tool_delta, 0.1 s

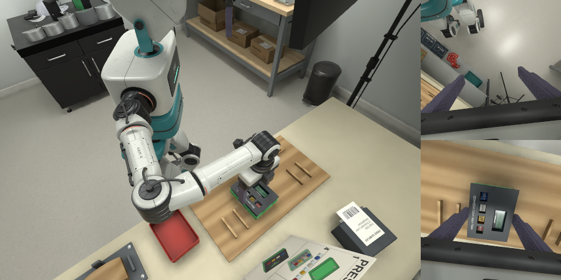R 117 737 352, 0 100 -1, 79 1 62, 105. L 56 467 992, 0 100 0, 5 0 100, 128. Base. Camera 1662, -4 78 62, 100 5 0

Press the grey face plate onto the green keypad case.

R499500503500500500490 L500500500 B500500500
